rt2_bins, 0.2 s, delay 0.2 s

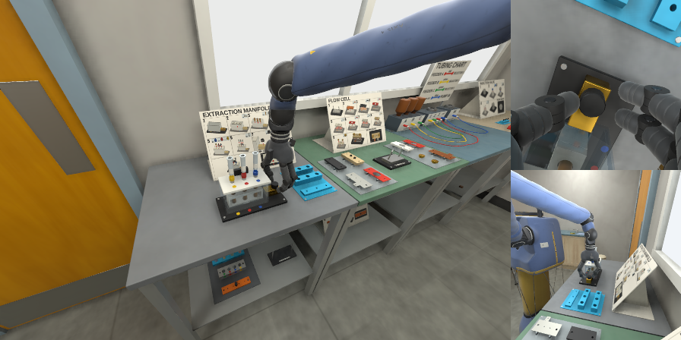R 657 -96 964, 0 0 -100, -78 -63 0, 37, tips 0 -28 175, 15 32 176, -15 31 176. Base. Head -1 34. Camera 145 -6 1376, 82 -2 -57, -2 -100 0

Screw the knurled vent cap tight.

0 128 129 128 128 128 130 217 128 124 129 128 129 129 128 129 129 128 128 128 128 128
